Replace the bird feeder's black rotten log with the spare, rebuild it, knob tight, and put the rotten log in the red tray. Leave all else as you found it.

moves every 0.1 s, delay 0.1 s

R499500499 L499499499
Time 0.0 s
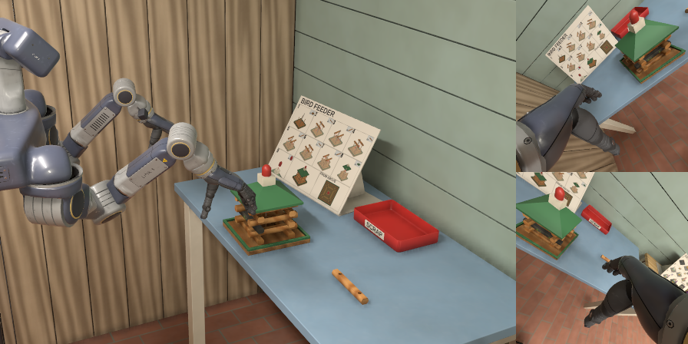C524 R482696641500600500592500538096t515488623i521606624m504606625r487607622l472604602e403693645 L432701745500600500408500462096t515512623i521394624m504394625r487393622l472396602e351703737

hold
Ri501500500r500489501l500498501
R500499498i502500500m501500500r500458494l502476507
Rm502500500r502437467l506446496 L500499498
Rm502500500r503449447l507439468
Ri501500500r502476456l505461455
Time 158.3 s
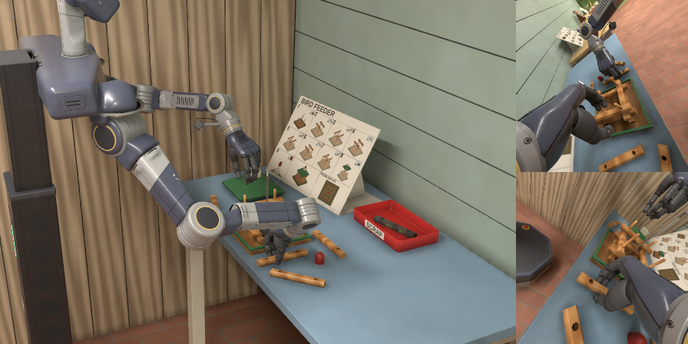C524 R514748674496600508455490589017t516531624i523563625m507563625r490540561l479539555e467689608 L489714735509599495434510574037t515479624i524427625m507427625r490459566l479461559e401673799

R499472502e505490494 L481506520500481500500
R498462504r500501498l500501498e506486492 L481509519500481500500
R497455508e508486495 L483512518500481500500
R497453511501501500500e509485496 L484515518500481501500
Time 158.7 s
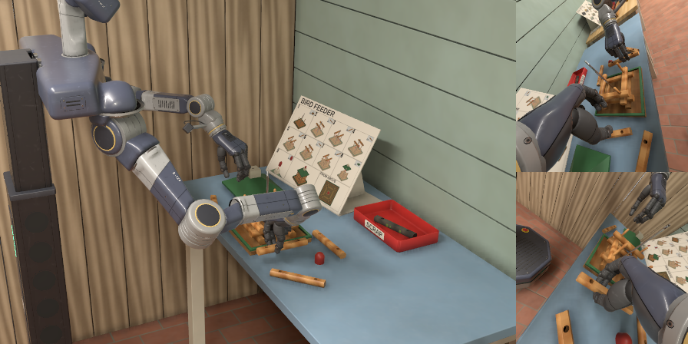C524 R513738676496600508456491589017t516531624i523563625m507563625r490540558l479539553e469686605 L482716743510599496417510555037t515479624i524427625m507427625r490459566l479461559e390675801

R497455513r500501499l500501499 L485518517499481501500
R496459515500501500500 L485520516499481500500
R494468521 L485520515500481500500
R493477527500501500500i499490497r499501499l500501499 L485520515500481500500
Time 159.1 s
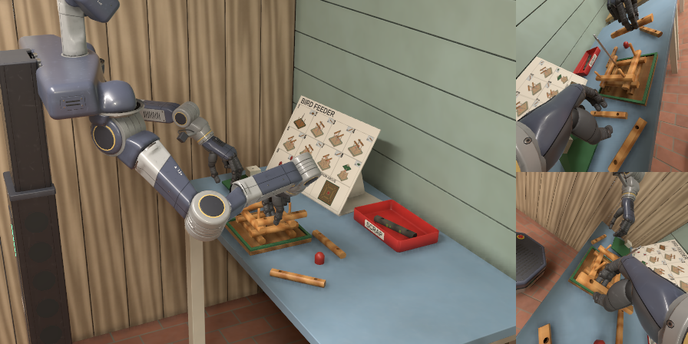C524 R512716682496600509457490590017t516531624i523563625m507563625r490541557l478541551e474679605 L475725751510599498404511525037t515479624i524427625m507427625r490459566l479461559e374686796

R492487534e513494516 L486521516500481500500
R491496537e512496519 L486521516500481501500
R492503532e509500518 L488520513500483501500
R495507523501501500500e504503513 L491520509500487500500
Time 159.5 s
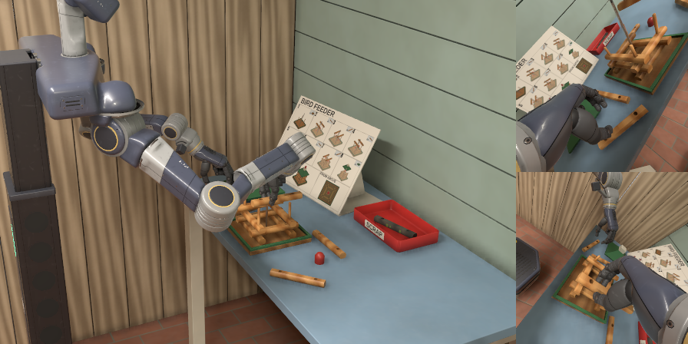C524 R509712695496600509457491590017t516531624i523563625m507563625r490542556l478542551e478677611 L469733758510599500401510499037t515479624i524427625m507427625r490459566l479461559e366694789

R497511512 L494520505501493500500
R498512504 L496518502
R498508501 L498510500
L499503500500500500500
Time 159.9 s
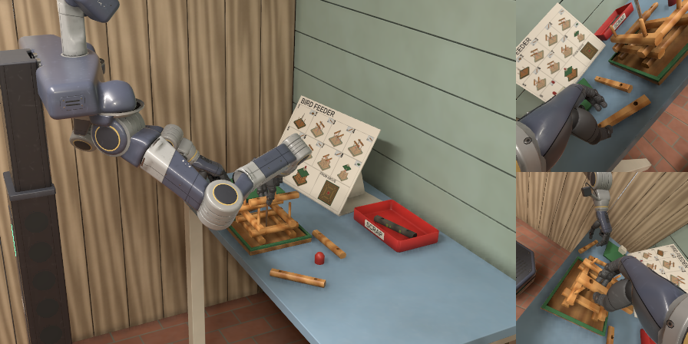C524 R508716702496599509458490590017t516531624i523563625m507563625r490542556l478542551e478679615 L467742760510599501401510487037t515479624i524427625m507427625r490459566l479461559e361699783

R499500500
hold
hold
R500500499500499499500
R501502498
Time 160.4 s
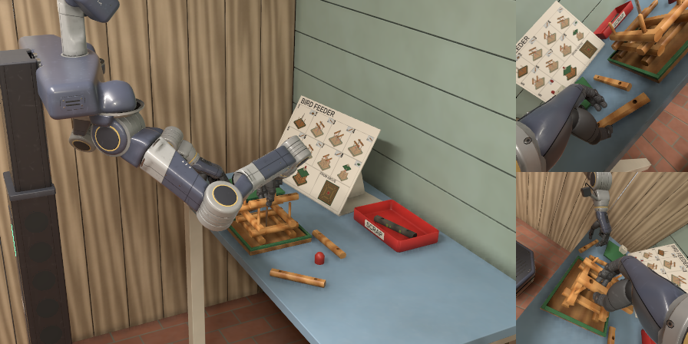C524 R508717702496599509458490590017t516531624i523563625m507563625r490542556l478542551e478679615 L467743761510600501401510487037t515479624i524427625m507427625r490459566l479461559e361699782

R500504499499499499500
R499505499
R499505500
R499506500
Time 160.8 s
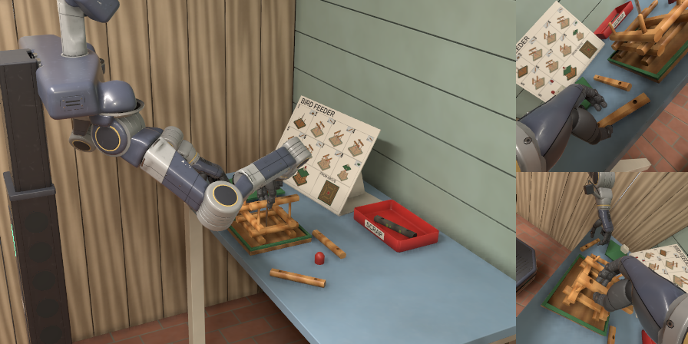C524 R508719702497600508457491590017t516531624i523563625m507563625r490542556l478542551e478680615 L467743761510600501401510487037t515479624i524427625m507427625r490459566l479461559e361699783

R499510500
R499515499
R499519499
R499521500e497506502
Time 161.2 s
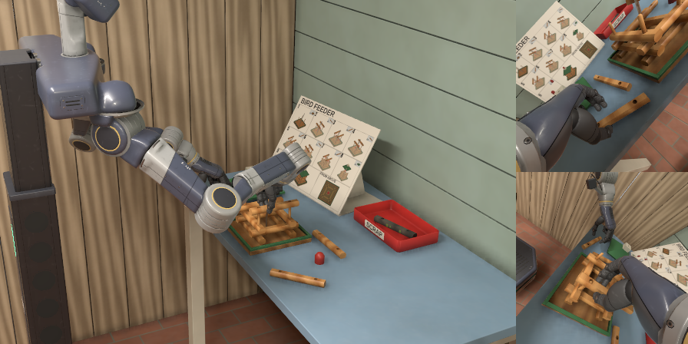C524 R508725702497600508457491590017t516531624i523563625m507563625r490542556l478542551e476683616 L467743761510600501401510487037t515479624i524427625m507427625r490459566l479461559e361699783

R499517500
R499511499
R500505499
hold
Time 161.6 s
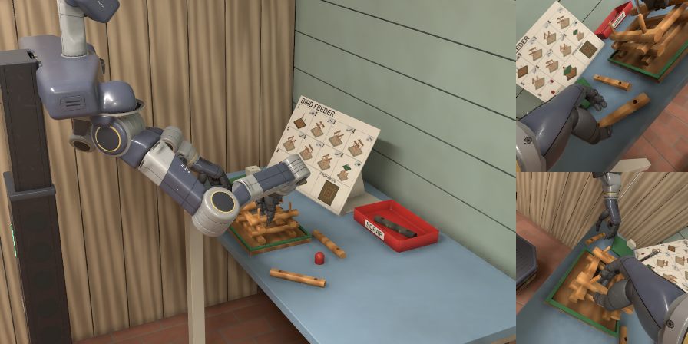C524 R508731702497600508457491590017t516531624i523563625m507563625r490542556l478542551e476684616 L467743761510600501401510487037t515479624i524427625m507427625r490459566l479461559e361699783

R499500500
hold
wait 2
Rt500511497i500495499m499494498 L499506500500499500500t500496500i500505500m500504500
Rt500501500i500499500m500499500 L500512500
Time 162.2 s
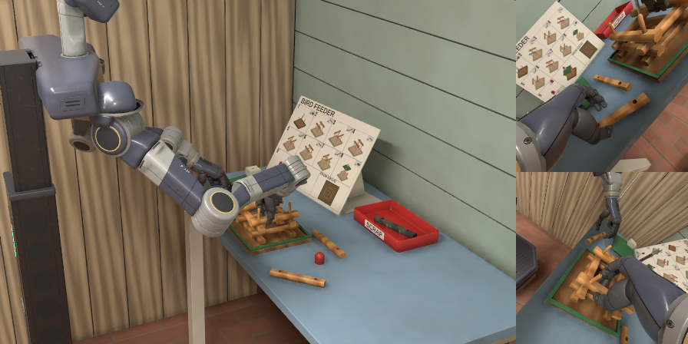C524 R508732702497600508457491590017t516531624i523563625m507563625r490542556l478542551e476684617 L467743761510599501401510487037t515479624i524427625m507427625r490459566l479461559e361699783

Rt500499500i500502500m500501500 L500513500t500496500i500505500m500504500
R499499499t500498500i500503500m500503500 L500511500t500497500i500505500m500504500
R499492499t500497500i500504500m500504500 L499506499t500497500i500505500m500504500
R499482499t500492500i500508500m500508500r500499502l500499501 L499502499t500497500i500505500m500504500
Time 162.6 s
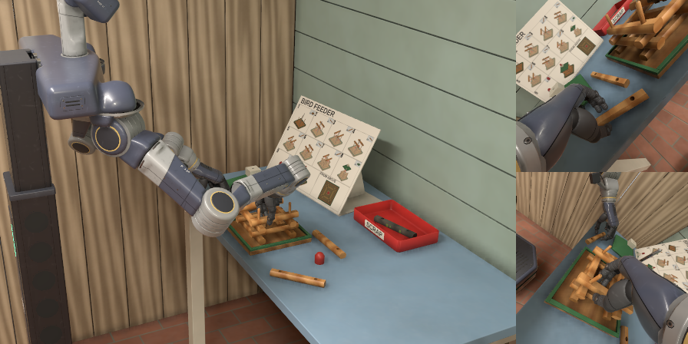C524 R508731702497600508457491590022t516529625i524566625m507565625r490542556l478542551e476684616 L467748761510600501401510486026t515475624i524434625m507432625r490459566l479461559e361701781

R500471500i500506500r501497503l501497503 Lt500497500i500505500m500504500
R500465500r500499506l501498505e508485497 Lt500496500i500505500m500504500
R502469498500502500500e507486496 Lt500501500i500501500m500504500
R505477496500504500500r500499503l500500502e504490495 Lm500505500
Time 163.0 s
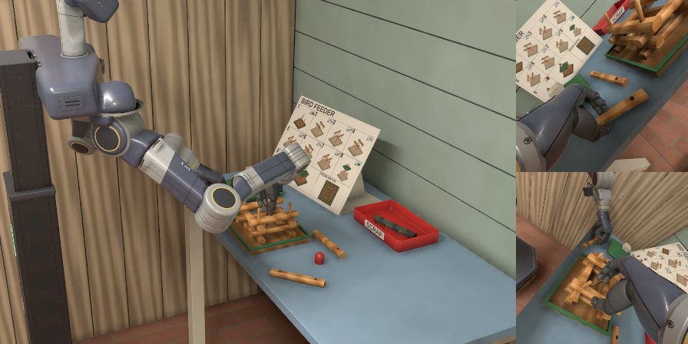C524 R508721702497600509457491590036t515522625i524572625m507572626r490540560l479539554e478680615 L467748761510600501401510486021t515473624i524439626m507437625r490459566l479461559e361701781

R509486493500508501500r500500502l500501503 Lm500505500
R514493490499514501500r500500502 Lt501499500i499502500m499500500
R518497486499517500500r500501503 Lt501490498i499506498m499502498r500500499l500500499
R520499485499518500500r500500502l500500501 L499500500t502482496i498509497m499506497r500500497l500500497
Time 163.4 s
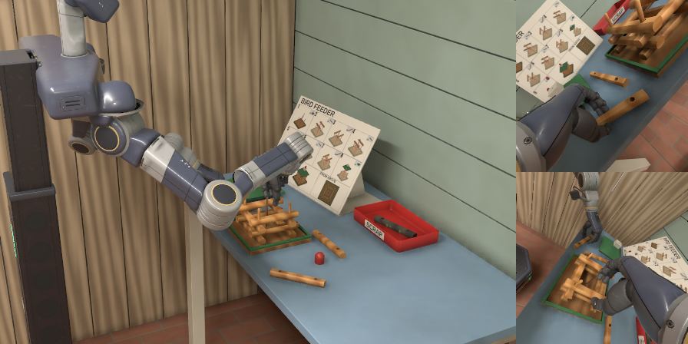C524 R513714699498600508469492595037t515521625i524572625m507573626r490540563l478540557e478678612 L467748761510600501401510486020t514474624i524439626m507440626r490459566l479461559e361701781

R520500485499519501500r500500502 L499493500t503477493i498511496m500509496l501500497
R520501486499519501500l500499501e496498490 L500483498r500500497
R520502488499519500500 L499470492500498500500i499511496m500509496r500500497l501499497
R521503489499519500500 L498459486500496500500t502479494
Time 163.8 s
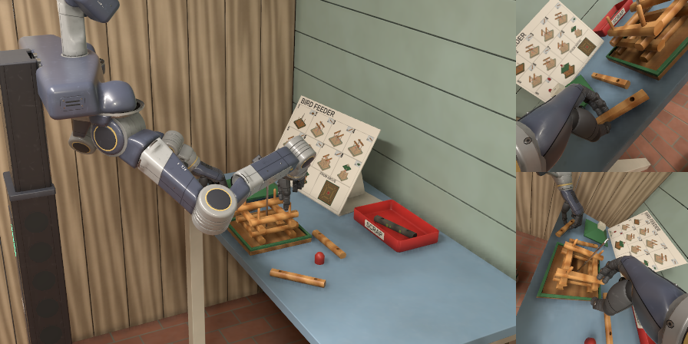C524 R523714692499600507500493600037t515521625i524572625m507573626r490540566l478539559e475678606 L467744760510600501402510486017t515472624i523440625m507440625r490460563l479461556e362700781

R520506491499519500500l501500501 L497454479500495500500m499510496r500500497e519504499
R520508493499519500500 L497454475500495500500r500500497l500500498
R519510496499518500500 L501456471500494500500
R519511497499518500500 L506461469500494500500r499499497l500500498
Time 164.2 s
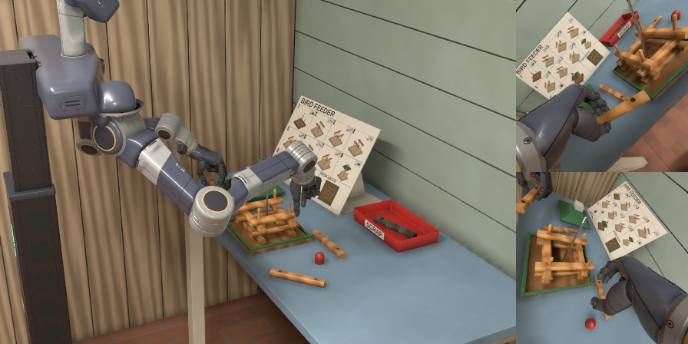C524 R531717689500600506526495596037t515521625i524572625m507573626r490540566l479539560e474678605 L466726752510599502403510479017t514472624i524441625m507440625r491460560l479460554e369702780

R519513499499519500500 L514470467500494500500e560498494
R518514501498519500500e504499506 L522480465501494500500e565491494
R518516503498518500500e505499508 L530489463501494500500r500499499l500499499e564487488
R518516503499518500500e505501511 L535495461500494500500e560485481
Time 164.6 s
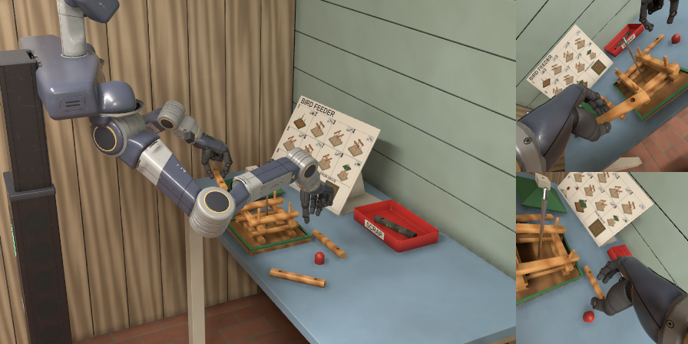C524 R541723688500600503555497584037t515521625i524572625m507573626r490540566l479539560e476679608 L474712736509600503406510469017t514472624i524441625m507440625r490459557l479460552e400700776

R518517503499519500500 L536498461499494500500e553485477
R518517503499519500500 L534499462500495499500t503479493r500499499l500499500e546484474
R518516504499519500500 L527502469500496499500e533488477
R517516504499518500500 L520506478500497499500e521493482
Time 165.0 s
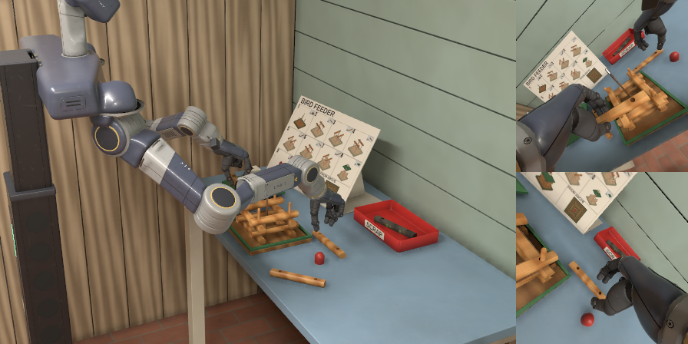C524 R549730689500600502574499568037t515521625i524572625m507573626r490540566l479539560e477680613 L489712722508600504408509461017t514472624i524441625m507440625r490458556l478459551e417695768

R514517503499516499500 L511511488e508498490
R511517503499514499500 L504513495
R506517502499508500500 L500509499
R502517501499503500500 L499504500
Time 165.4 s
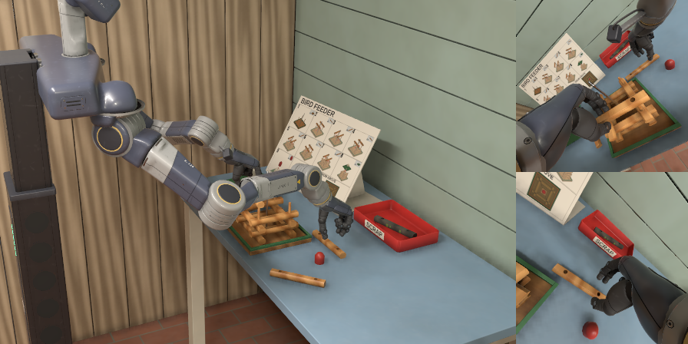C524 R556739691500600500589500546037t515521625i524572625m507573626r490540566l479539560e479681621 L495717715509600504410510458017t514472624i524440625m507440625r490457556l478458551e422694762

R500511500
hold
R499499500
hold
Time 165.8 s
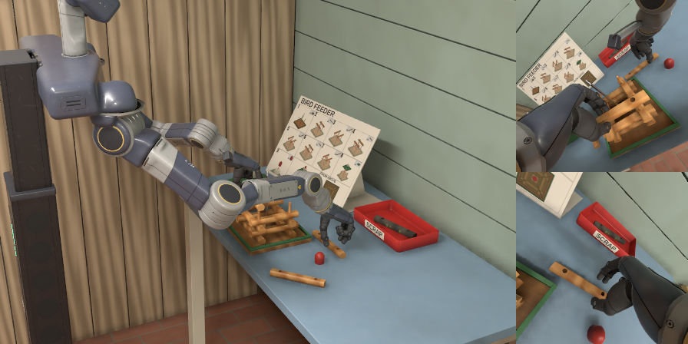C524 R557743691500600500589500545037t515521625i524572625m507573626r490540566l479539560e479682623 L495717715509600504410510459017t514472624i524440625m507440625r490457556l478458551e422694762

hold
hold
R499499501
hold
R499498501
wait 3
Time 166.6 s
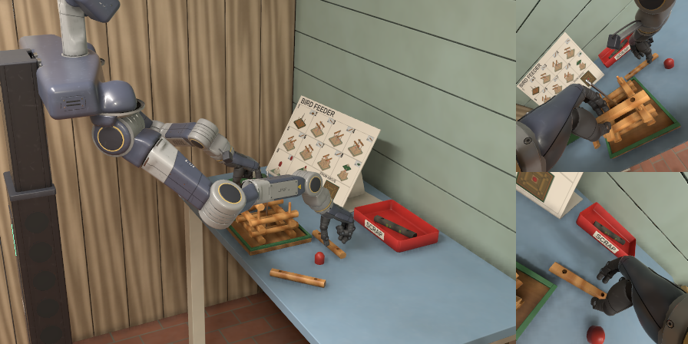C524 R557743691500600500589500545037t515521625i524572625m507573626r490540566l479539560e479682623 L495717715509600504409510459017t514472624i524440625m507440625r490457556l478458551e422694762

L500500501499498502500
L501501502498496503500
L500503501
L499504500
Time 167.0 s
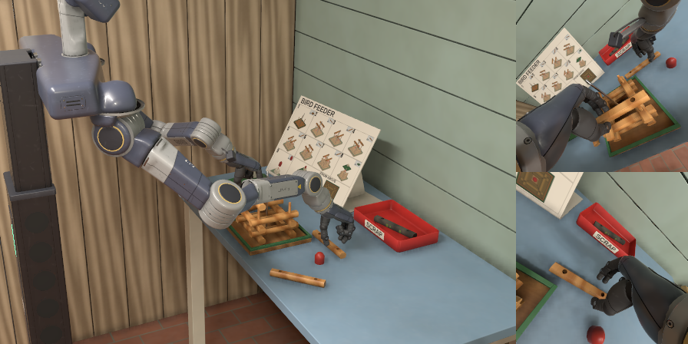C524 R557743691500600500589500545037t515521625i524572625m507573626r490540566l479539560e479682623 L495718715506600503411507455017t514472624i524440625m507440625r490457556l478458551e423694762

L499505500
L499507501
L499512501
L499515500
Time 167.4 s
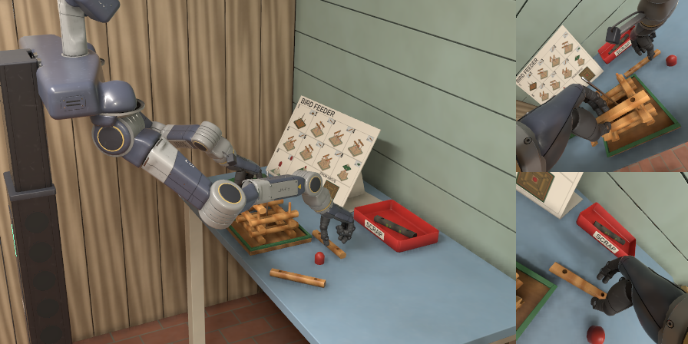C524 R557743691500600500589500545037t515521625i524572625m507573626r490540566l479539560e479682623 L496721715506600503411507455017t514472624i524440625m507440625r490457556l478458551e422695761

L498515500
L498512500
L498507500
hold
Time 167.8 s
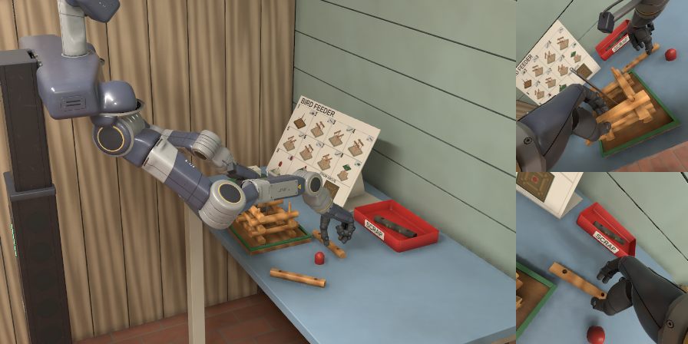C524 R557743691500600500589500545037t515521625i524572625m507573626r490540566l479539560e479682623 L495727715506600503411507455017t514472624i524440625m507440625r490457556l478458551e419697761

hold
R498505501t500505500i500496500m500495500 Lt503484496i498508498m499507497
R498511501t500506500m500494500 L499499501t501495499i499503499m500503499
R499513501i500496500 Lt500501500i500499500m500499500
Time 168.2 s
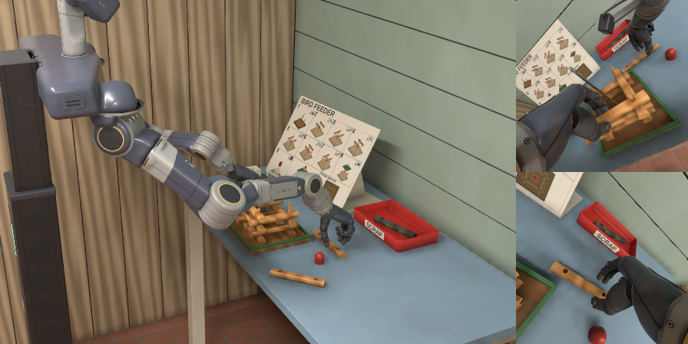C524 R557746691500600500589500545030t516524625i524569625m507569626r490540566l479539560e479683624 L495727715506600503411507455017t515472624i524440626m506439625r490457556l478458551e419697761

R499511500t499505500i500496500m500494500 L499499501t500502500i500498500m500498500
R498506500t499505500i500496500m500494500 L499492500t500503500i500497500m500497500
Rt500505500i500496500m500494500 L499483500t500504500i500496500m500496500e509492502
Rt500503499i500495500 L499475501t500508500i500490500m500490500r500500503l500502504
